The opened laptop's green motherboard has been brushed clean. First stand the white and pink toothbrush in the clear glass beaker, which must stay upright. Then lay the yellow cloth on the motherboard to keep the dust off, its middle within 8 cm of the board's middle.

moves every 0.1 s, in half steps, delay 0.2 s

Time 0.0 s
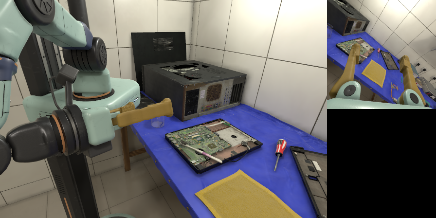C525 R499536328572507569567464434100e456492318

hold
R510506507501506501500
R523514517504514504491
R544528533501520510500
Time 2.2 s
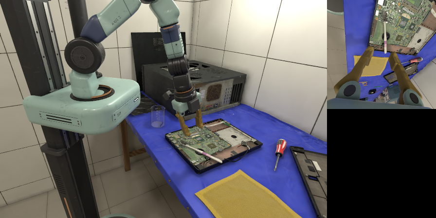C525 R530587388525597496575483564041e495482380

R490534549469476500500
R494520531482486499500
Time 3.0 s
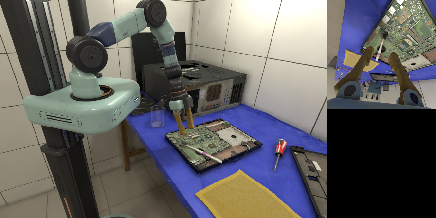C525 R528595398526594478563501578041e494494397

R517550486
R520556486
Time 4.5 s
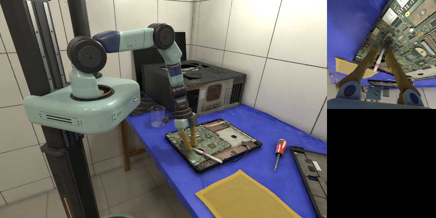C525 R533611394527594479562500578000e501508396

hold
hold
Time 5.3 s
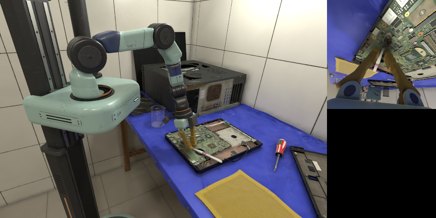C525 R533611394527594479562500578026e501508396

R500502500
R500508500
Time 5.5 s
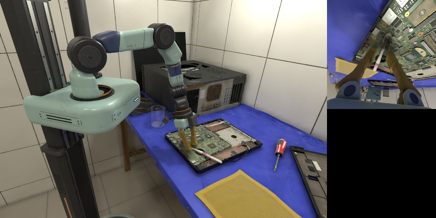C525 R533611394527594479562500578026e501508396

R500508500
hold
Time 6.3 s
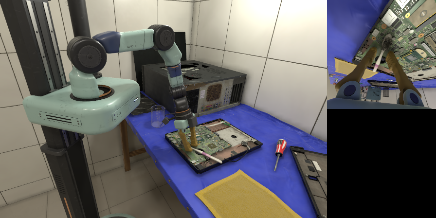C525 R533612394527594479562500578026e501509396

hold
R500500500500500500484
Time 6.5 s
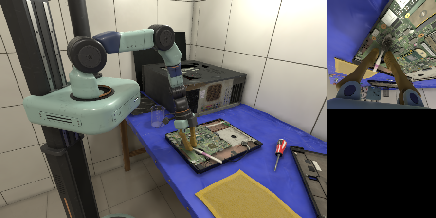C525 R533612394527594479562500578016e501509396

hold
hold
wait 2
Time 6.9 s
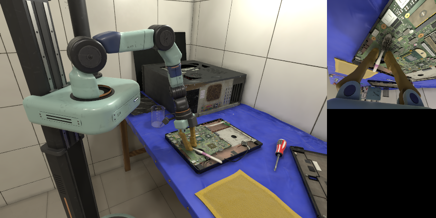C525 R533612394527594479562500578013e501509396

hold
hold
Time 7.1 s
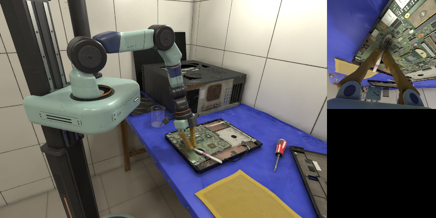C525 R533612394527594479562500578006e501509396

hold
R499482501
R496460504504500501500
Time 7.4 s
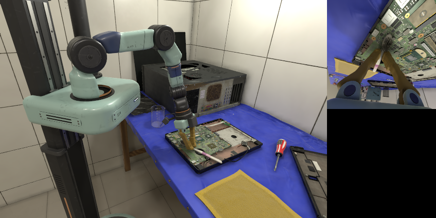C525 R533612394527594479562500578006e501509396

R484440524517504500500
R472428545531508500500
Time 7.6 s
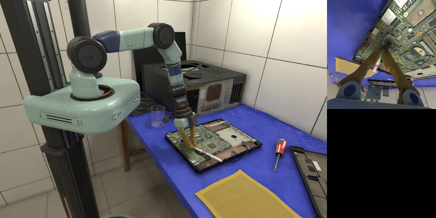C525 R533606396527595482562498578006e500505396

R459424564542512503500
R453428569549516507500
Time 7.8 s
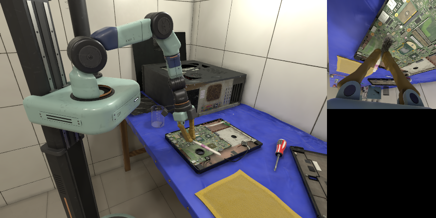C525 R530600400527596490564490576006e498496395

R460444559542514509500
R470462544531510509500
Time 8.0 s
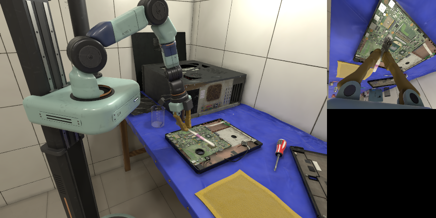C525 R525590409525597509570476567006e494488393

R474470537527508510500
R476470535524506510500
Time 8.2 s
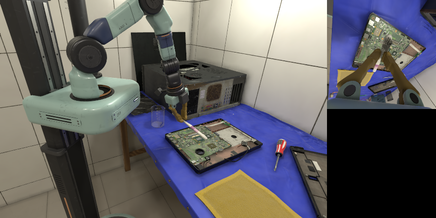C525 R522586413523596518573471562006e491484391

R472460545528508514500
R457446565538510524500
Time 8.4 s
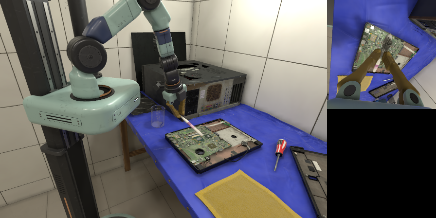C525 R519583417520594526575468558006e490482390

R445440580544508533500
R439440586542504537500
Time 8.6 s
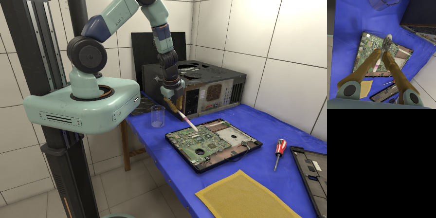C525 R514576425512591539581468550006e487479388

R438442590537498543500
R435448593530490547500
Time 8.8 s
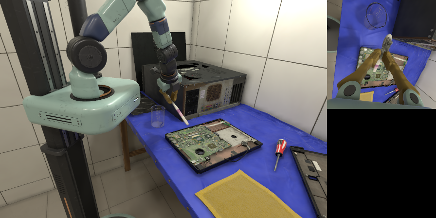C525 R507570434500585552585473544006e485477388

R433456592522484545500
R435460587515478541500
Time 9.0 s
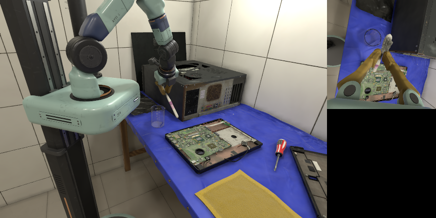C525 R502566442488581558587481545006e485478389

R443470573508478534500
R460480551504484521500
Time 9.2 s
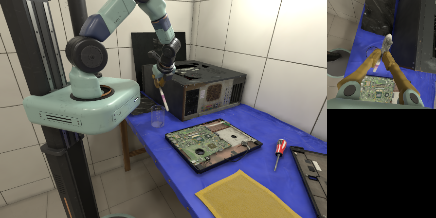C525 R495562451472575560586491551006e486480393

R477488531503490511500
R489492517503494506500
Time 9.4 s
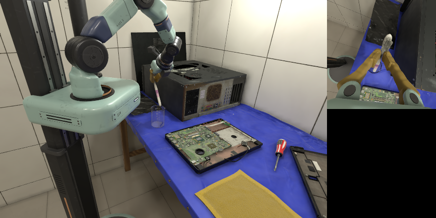C525 R490559458460571558582499557006e486483396

R494496508501496504500
hold
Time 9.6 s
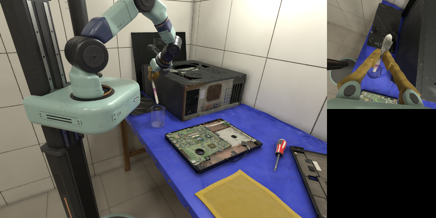C525 R489559459458570558581500558006e486484398

R500500500
hold
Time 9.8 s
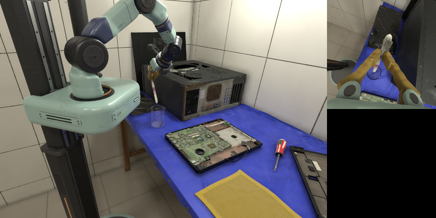C525 R489559460457569558581501559006e486485398

hold
R501520496
R506544492
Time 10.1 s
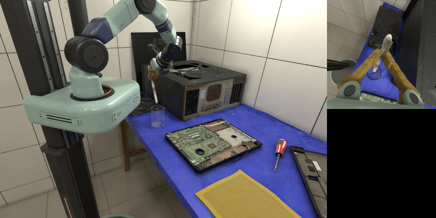C525 R489559460457569558581501559006e486485398

R510566490
R511580489
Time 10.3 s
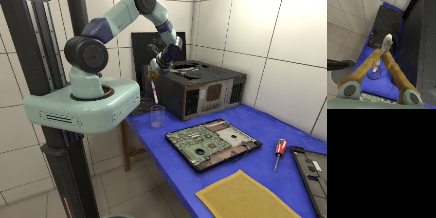C525 R489562459457569558581500559006e488487399

R511584486
R510580484
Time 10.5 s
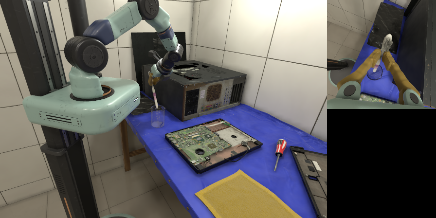C525 R490570458457569558580501559006e491493400

R509562489
R506544492
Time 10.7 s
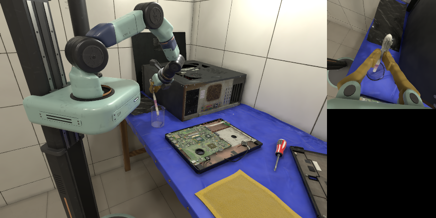C525 R491579457456569558580501559006e494500401

R503524494
R501512499500500497534
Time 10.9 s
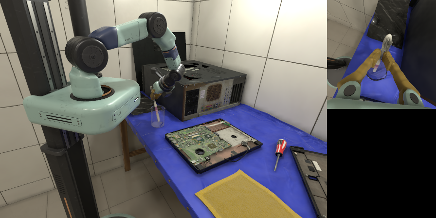C525 R492586455457569558581501559006e495504402

R500504500
hold
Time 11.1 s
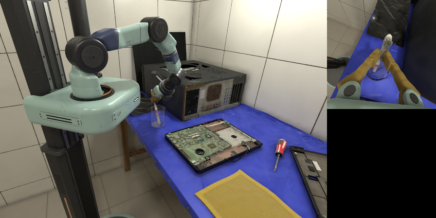C525 R492587455457569558581500559006e496505402

hold
hold
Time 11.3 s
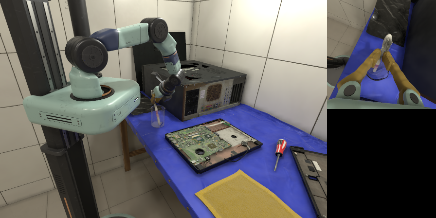C525 R492588455458570558581500559018e495504402

hold
hold
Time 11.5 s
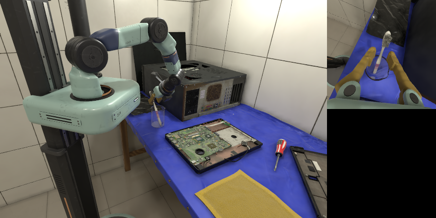C525 R492588455458570558581500559040e495504402

hold
R509486489
R517470475
R531452455499500499500
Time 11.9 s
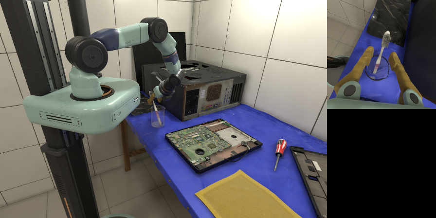C525 R493587454458570558581500559040e496503401

R545444438496496496500
R558458422493488487500
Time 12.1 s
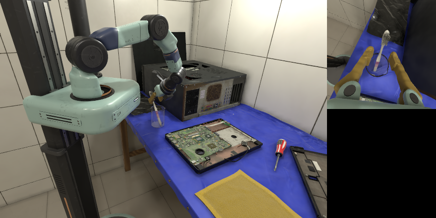C525 R496582450458570558581499559040e497499398

R567484411489480477500
R571506404485476470500
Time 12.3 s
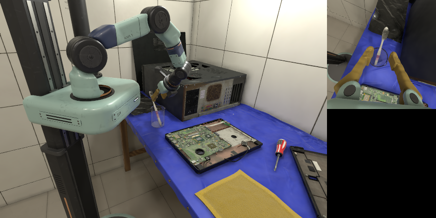C525 R500577444459572556579498561040e498494392

R574520404483472466500
R574526404482470465500
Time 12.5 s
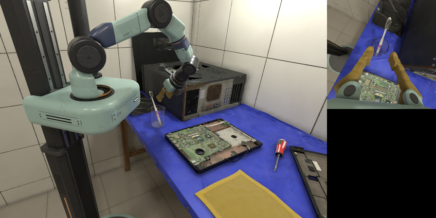C525 R508576434462578550574493567040e499493388

R575528403480472463500
R577528404480472463500
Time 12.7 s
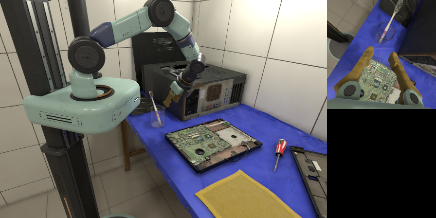C525 R516579424467585541565489575040e501493385

R575528405480472463500
R575530405480472463500
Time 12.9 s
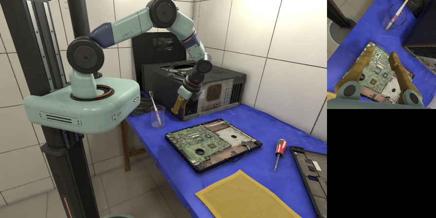C525 R523581413475591533556486582040e503494381

R575532405480470463506
R575534405480470463500
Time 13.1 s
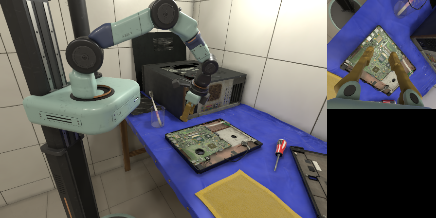C525 R531584403484596525545485588040e504495378

R575534405482472465500
R577534407483472463500
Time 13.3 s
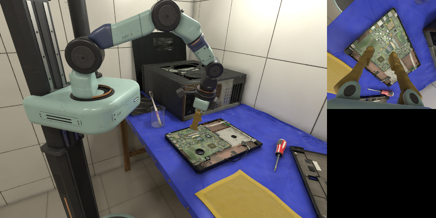C525 R539588393494598517533486593040e505497375

R577534407482472462500
R574534410480474463500
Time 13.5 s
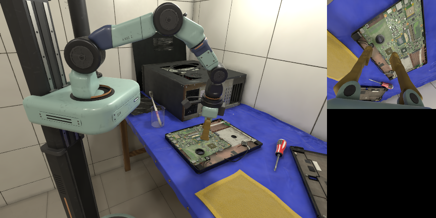C525 R547592383505599512521487597046e507500371

R567530417482476467500
R551522435486482475500
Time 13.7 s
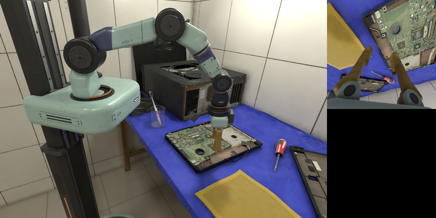C525 R555595373518598507510491599046e508503367

R535516456490488482500
R520510477494494489500
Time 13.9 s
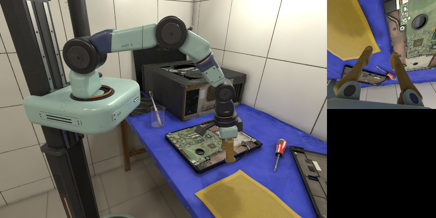C525 R562598365527596503501496600046e509507364

R509504489497496494500
hold
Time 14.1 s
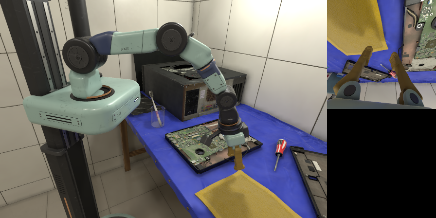C525 R565600361532595502497499600046e509509363

R501500499
hold
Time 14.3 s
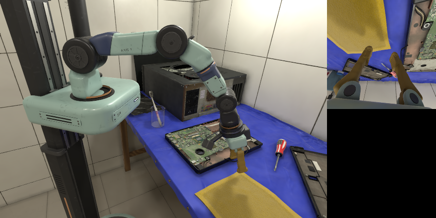C525 R566600360534594502495500600046e509509362

hold
R507520499
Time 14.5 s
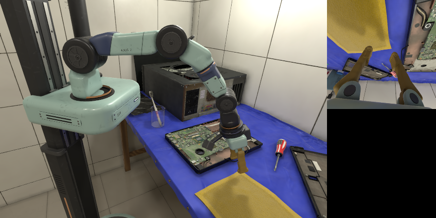C525 R566600360534594502496500600046e509509362

R514538497
R523552497
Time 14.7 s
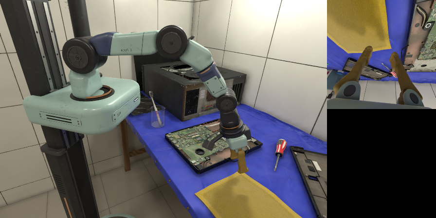C525 R566600360534594502496500600046e510511362

R525556497
R521548499
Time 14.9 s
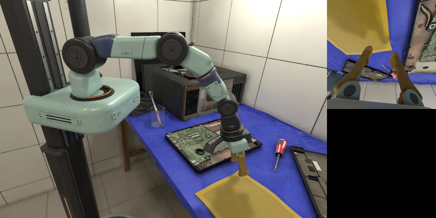C525 R569607360534594502496500600046e510519362

R514536500
R508524500
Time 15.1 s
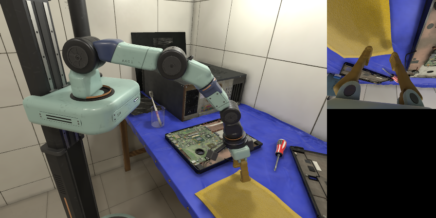C525 R571612360533594502496500600046e509529362

R503514500500500497488e482558501
R501506501e487534501
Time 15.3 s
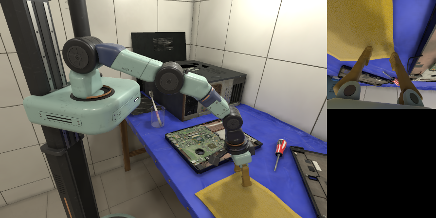C525 R572615360533594502496500600046e507537362

R501506504500500500490
Re504494501
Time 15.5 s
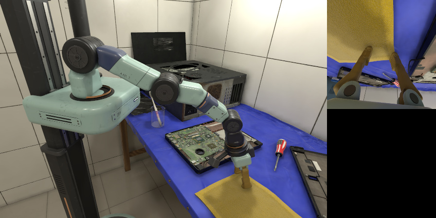C525 R572616360535594501496500600046e505541363

R500506506e510480501
R499506507500500500490e510476501
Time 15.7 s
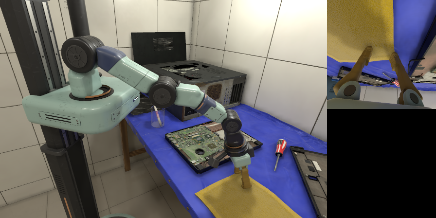C525 R572616360534594501496500600045e505540363

R497506508500500500490e508478503
R497506508501500501490e503484503
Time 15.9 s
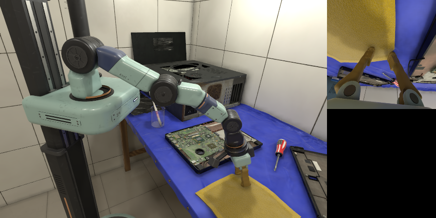C525 R572616360534594501496500600036e506537363

R496506510501500501490e503492503
Re501496501
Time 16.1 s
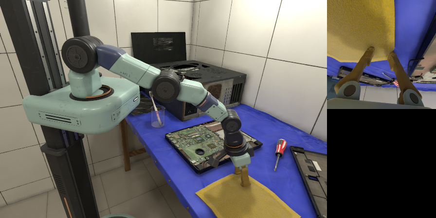C525 R572616361535594501496500600036e507536363

R497506503500500500490
R499506501500500500490
